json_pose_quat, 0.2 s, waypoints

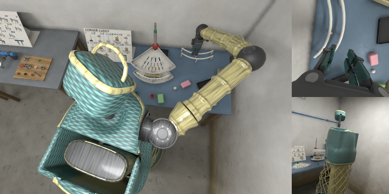R 845 -280 174, -1 0 -100, -98 -19 1, 36. Base. Camera -36 -225 1297, 31 17 -94, 32 -94 -6
{"arm": {"position": [0.845, -0.280, 0.174], "rotation": [0.003, 0.770, -0.638, -0.002], "gripper": 0.036}, "base": [0.000, 0.000, 0.000]}

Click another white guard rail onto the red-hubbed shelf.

{"arm": {"position": [0.855, -0.293, 0.152], "rotation": [0.001, 0.770, -0.638, 0.002]}}
